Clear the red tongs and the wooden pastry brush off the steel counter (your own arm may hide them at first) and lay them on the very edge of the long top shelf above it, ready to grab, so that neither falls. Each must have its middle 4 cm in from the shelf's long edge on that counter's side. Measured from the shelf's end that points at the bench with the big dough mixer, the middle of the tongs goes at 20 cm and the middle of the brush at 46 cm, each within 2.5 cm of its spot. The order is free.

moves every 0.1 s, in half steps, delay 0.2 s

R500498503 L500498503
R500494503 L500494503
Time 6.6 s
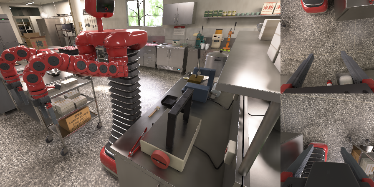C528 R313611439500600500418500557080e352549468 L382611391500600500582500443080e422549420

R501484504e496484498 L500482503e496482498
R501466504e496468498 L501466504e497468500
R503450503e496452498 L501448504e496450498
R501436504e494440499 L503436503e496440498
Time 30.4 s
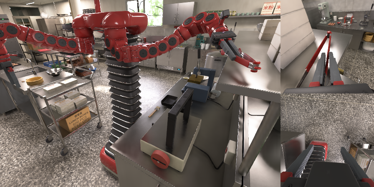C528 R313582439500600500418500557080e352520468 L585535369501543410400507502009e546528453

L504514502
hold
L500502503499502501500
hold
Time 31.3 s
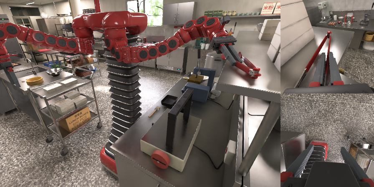C528 R313582439500600500418500557080e352520468 L586538368501543410400507502009e547530453

hold
hold
L501486504
L501470504
L498446504e511458506
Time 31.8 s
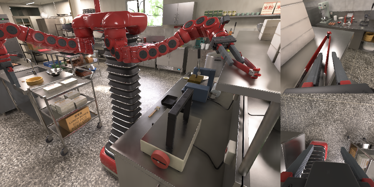C528 R313582439500600500418500557080e352520468 L586538368501543410400506502026e547530453

L493432510e515458513
L477436522e514480517
L460448533e505508520
R498498504 L441452534492500500500e493538518
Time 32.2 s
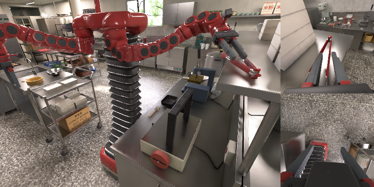C528 R313581439500600500418500557080e352520468 L586530369500543410400506502026e549524455

L426450524483498502500e485554517
Re500498497 L429446498472496502500e480564508
Re500500497 L441442470462494503500e476566492
L457444450456492503500
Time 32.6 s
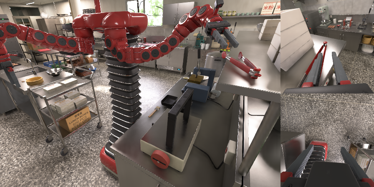C528 R313581439500600500418500557080e352519468 L576521373502537407400506500026e547532458

L470450443456492503500
L480464459467494504500
hold
L497490497492498500500
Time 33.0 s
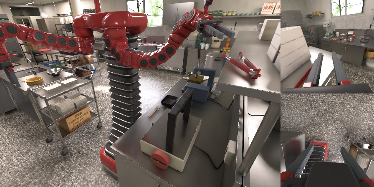C528 R313581439500600500418500557080e352519468 L569512365507515401400504494026e543541454

hold
hold
L502488484493496498540
L505480465486492497540
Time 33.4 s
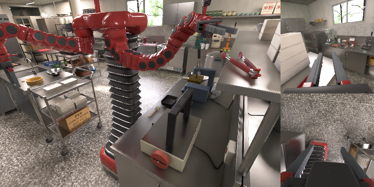C528 R313581439500600500418500557080e352519468 L569511363508510401400504493026e542543454

L508468442476486495540
L510458430469482494540
L509452420463476491535
L505448418461472491500
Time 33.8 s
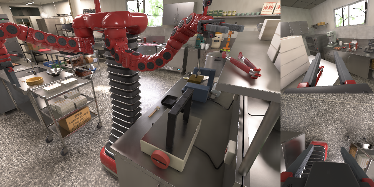C528 R313581439500600500418500557080e352519468 L570508356512501401401504488052e538545446

L499448421462466492500
L495450425463464494500
L485454435463462494500
L476458443463462494500
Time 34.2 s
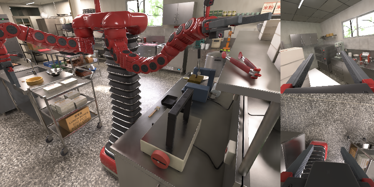C528 R313581439500600500418500557080e352519468 L571500341527480406404505472080e527548431

L464472457462462495500
L453482471461464493500
L442502489461466493500
L436522506459468492500
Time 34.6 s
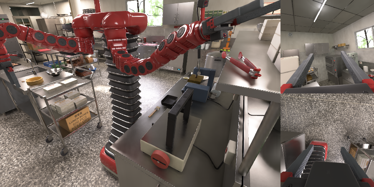C528 R313581439500600500418500557080e352519468 L567494331544460419412500453080e511551417

L430542525458468493500
L427564539459468495500
L428580555462466498500
L429594565463466502500
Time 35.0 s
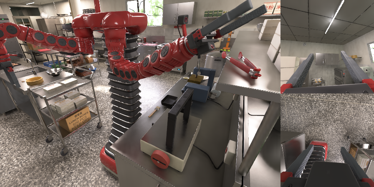C528 R313581439500600500418500557080e352519468 L556499331554442439421491440080e493560412

L432596573466466508500
L437604579470466512500e403562494
L442604584474464516500e402552496
L447606587478464521500
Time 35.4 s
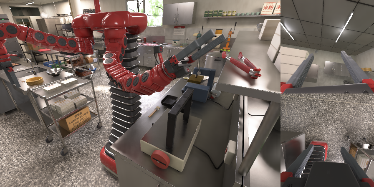C528 R313581439500600500418500557080e352519468 L544515341563433461432477430080e477573412

L451612585484464524500
L453614587485464525500
L454612588488466528500
L457612591489466529500e411504502
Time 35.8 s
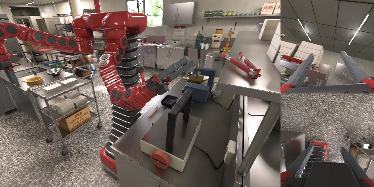C528 R313581439500600500418500557080e352519468 L535534354576437481449463422080e461580414

L457612594491466531500e411490499
L457612594494468531500
L458610595495468530500
L458612595496470531500
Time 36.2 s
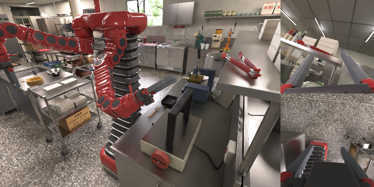C528 R313581439500600500418500557080e352519468 L528553369587450498471452417080e447581416

L460610597498470532500
L461610595499470534500
L465608600501470533500
L465608600501470533500
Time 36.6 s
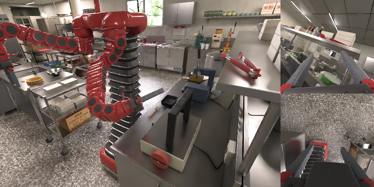C528 R313581439500600500418500557080e352519468 L521573384593466513493448415080e436578417

L471608603504470533500
L474608603505470534500
L479608603506470536500
L485610603506470536500
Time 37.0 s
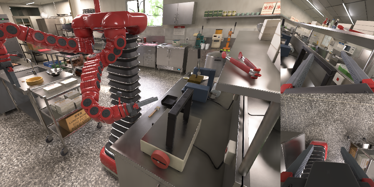C528 R313581439500600500418500557080e352519468 L516592401594482528516451414080e431576418

L489608604506468536500
L492608607506468536500
L493606606505468537500
L495604610505468537500
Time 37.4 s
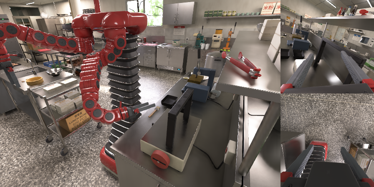C528 R313581439500600500418500557080e352519468 L513611418590499543539461417080e433576417

L495602613506468538500
L493600612503468538500e544520508
L495596610502468537500
L495592613502470537500
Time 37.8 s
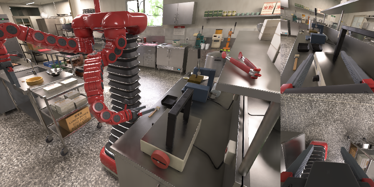C528 R313581439500600500418500557080e352519468 L512629436579515559561475425080e441578417

L495588610499474537500
L492578607498476535500
L492564590495482530500
L493548571495486524500
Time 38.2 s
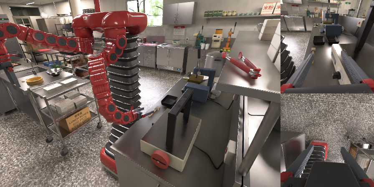C528 R313581439500600500418500557080e352519468 L511646455564528572576490436080e450582419

L493528545
L497512523497494508500
hold
hold
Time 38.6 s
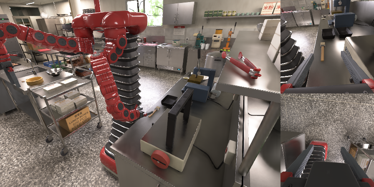C528 R313581439500600500418500557080e352519468 L510654466554537576582499442080e456582422

L501498501500500500500
hold
hold
L502494496503496494481
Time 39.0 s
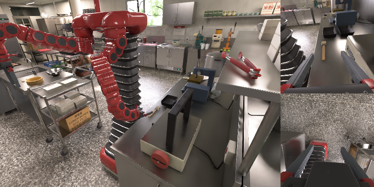C528 R313581439500600500418500557080e352519468 L510654467553538576582500443080e456582421

L499494493504492490500
Re496498498 L490502504512486486500e483558494
L481514526516484485500
L482530562520488486500
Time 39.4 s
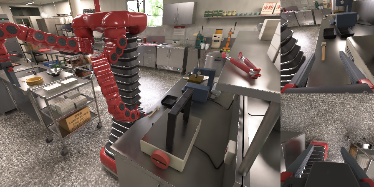C528 R313581439500600500418500557080e352519468 L510654465552534578584498445060e456586420

L488540592519490491500
L507544612516492493500
L527540612510494496500
L549532597500496503500
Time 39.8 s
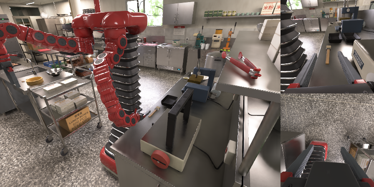C528 R313581439500600500418500557080e352519468 L508659476548521585587497452061e455602425

L562522579491496508500
L565516554486498511500e555490522
L557512531484498512500e543482519
L539508512e524484513
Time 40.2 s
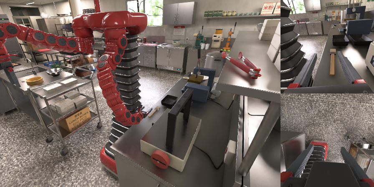C528 R313581439500600500418500557080e352519468 L516665492545520587589499454061e463606432

Le510488504
hold
L500498500
hold
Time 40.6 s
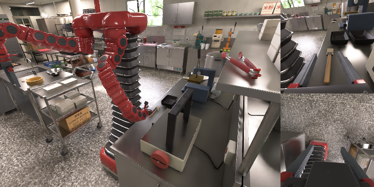C528 R313581439500600500418500557080e352519468 L522666495544527586589500455061e467605433

hold
hold
L501498501
hold
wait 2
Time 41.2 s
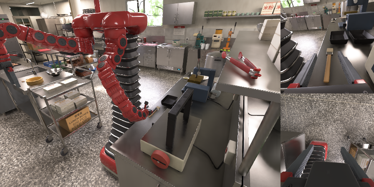C528 R313581439500600500418500557080e352519468 L523666494544528586589500454061e467605433

L507516513494500503500
L514536526490500504500
L516548537489500505500
L518552539487500507500
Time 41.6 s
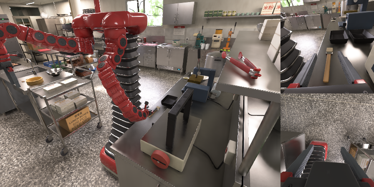C528 R313581439500600500418500557080e352519468 L524669496543530585589500454061e468606434

L516552537487500507500
L513548534487500507500
L512542527489500505500
L509536524489500505500
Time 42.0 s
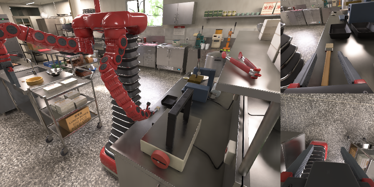C528 R313581439500600500418500557080e352519468 L527678502542537583589500455061e472611439

L508530523
L508526520493500504500
L508522517494500503500
L505514514494500503500
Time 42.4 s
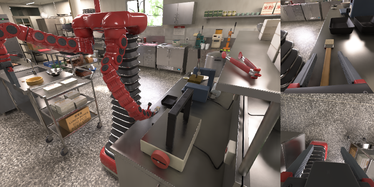C528 R313581439500600500418500557080e352519468 L528684506541542581589500455061e475613441

L504508510
hold
L501502504499500501460
L501502504499500501460
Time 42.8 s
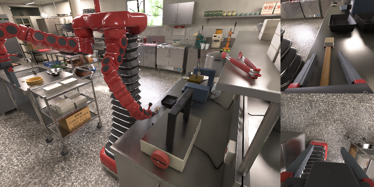C528 R313582439500600500418500557080e352519468 L529686507541544580589500455060e476614442

L501502504499500501460
L500502506500500500460
L497502506500500500463
L500502506
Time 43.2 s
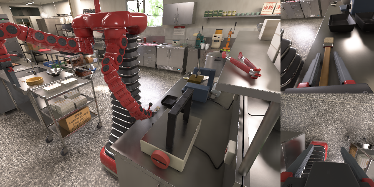C528 R313582439500600500418500557080e352519468 L529686507541544580589500455022e476614442

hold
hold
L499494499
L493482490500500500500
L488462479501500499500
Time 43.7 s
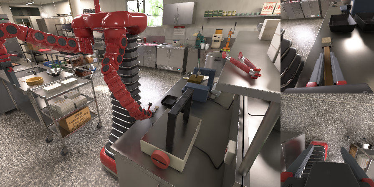C528 R313582439500600500418500557080e352519468 L529686507541543580589500455017e476614442

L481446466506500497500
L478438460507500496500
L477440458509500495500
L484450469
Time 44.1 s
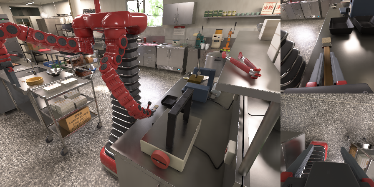C528 R313581439500600500418500557080e352519468 L526678502541542581589500454018e473607438

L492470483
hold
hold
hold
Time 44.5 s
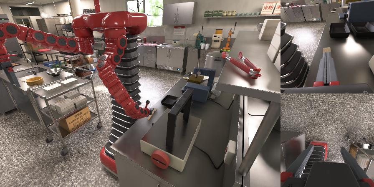C528 R313581439500600500418500557080e352519468 L524672498542539582589500454000e470603436

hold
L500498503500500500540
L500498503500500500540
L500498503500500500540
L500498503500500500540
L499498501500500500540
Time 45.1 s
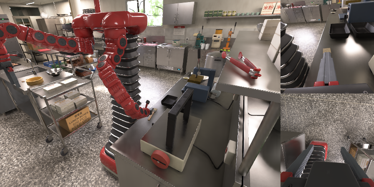C528 R313581439500600500418500557080e352519468 L524672498542539582589500454005e470603435

L499498501500500500528
hold
hold
hold
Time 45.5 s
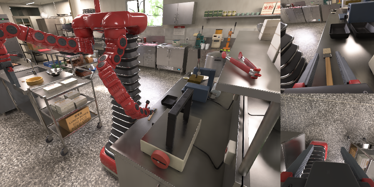C528 R313581439500600500418500557080e352519468 L524672498542539582589500454054e470603435

hold
L504516510497500500500
L505532517496498501500
L508542523494498503500
L508542523494496503500
L508540523
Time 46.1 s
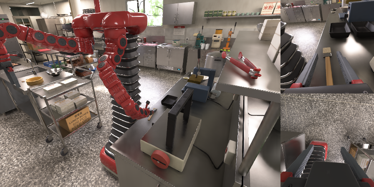C528 R313581439500600500418500557080e352519468 L524676499541540582589499455054e471607437

L507536521496498501500
L504530518494498503500
L503524514
L503520511
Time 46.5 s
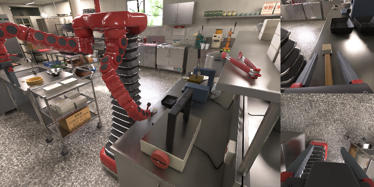C528 R313581439500600500418500557080e352519468 L526683503540542582590500457054e474612439

L503516509
L503510506499500501500
L501504504
L501504504497500500460
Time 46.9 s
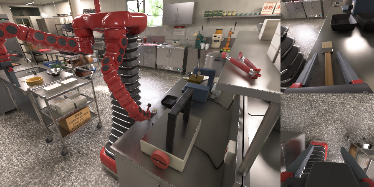C528 R313581439500600500418500557080e352519468 L526686504539543582590500457054e475614441

L501504504497500500460
L501504504497500500460
L503504503497500500460
L506504503
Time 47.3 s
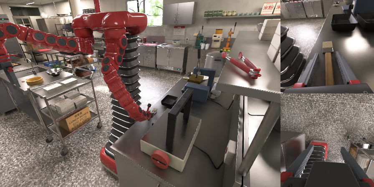C528 R313582439500600500418500557080e352519468 L526686504538543582591500458034e475614441

hold
L504502502
L500490494499502501500
L496476484500502500500
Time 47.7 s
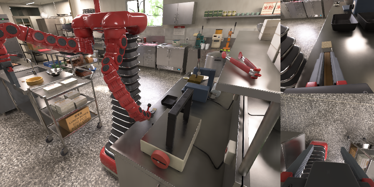C528 R313582439500600500418500557080e352519468 L526686504538543582591500458017e475614441

L488454473
L481440466504500499500
L480438464
L482442467506500497500
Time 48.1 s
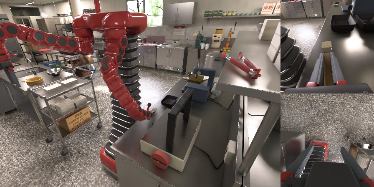C528 R313581439500600500418500557080e352519468 L525681501539544581590500457017e473607437

L489460477
hold
hold
hold
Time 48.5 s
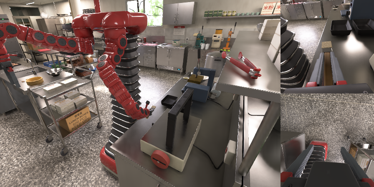C528 R313581439500600500418500557080e352519468 L522673495539542582590500457017e471601434

hold
L485492484
L468486464501498499500
L449478438
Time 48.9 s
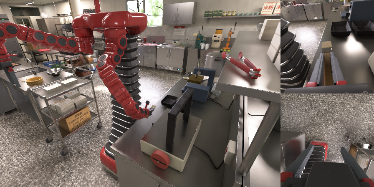C528 R313581439500600500418500557080e352519468 L522672495539541582590500457017e470601434

L438472421501496499500
L429466405500494500500
L425464395499492501500
L426462391497490503500
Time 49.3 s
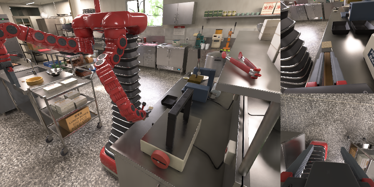C528 R313581439500600500418500557080e352519468 L512668481538541583591500458017e463595427

L430460387493488504500
L435458385487486507500
L439458381483486508500
L443454377480486511500
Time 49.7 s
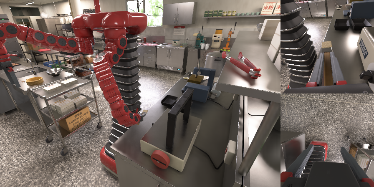C528 R313581439500600500418500557080e352519468 L500662462532546583593500464017e458587419

L449454377479486512500
L456452376474484514500
L459452376471484516500e519428457
Re497498500 L468450373467486518500e531420457
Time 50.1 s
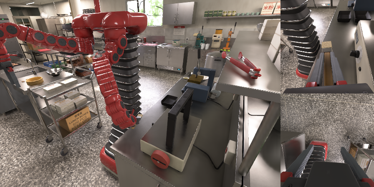C528 R313581439500600500418500557080e352519468 L491655440522559578596502472017e458575411

Re496496498 L476450368466488519500e535422461
L487446368463490519500
L497444367460492519500
L507440369459496517500
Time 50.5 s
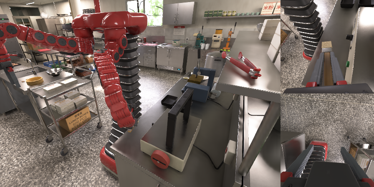C528 R313581439500600500418500557080e352519468 L486646417509575565597507478017e463561405

L517438373457498516500
L530436378456502512500
L540432379456506509500
L548430388459512503500
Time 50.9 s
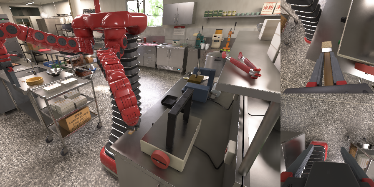C528 R313581439500600500418500557080e352519468 L489636394500589545597511477017e470550403

Re496496498 L555430398462518498500e520468498
L559424405462524492500e510470502
L563418412463528488500e504470504
L565414424468534484500
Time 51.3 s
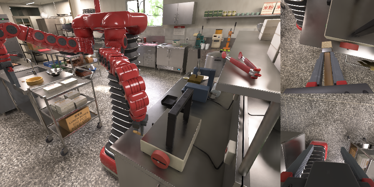C528 R313581439500600500418500557080e352519468 L498624375503597523594505466017e475543402

L565412435474536481500
L565408446479538478500
L569408456484540477500
L574406471486540477500
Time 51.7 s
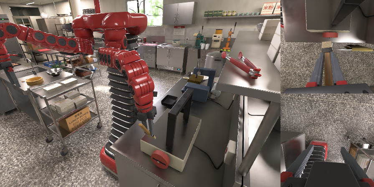C528 R313581439500600500418500557080e352519468 L509610362515599504585489448017e476536403

L581406483491542476500
L590408505498540474500
Re496498498 L598412525503538475500e518484513
L606422548509534475500e527502516
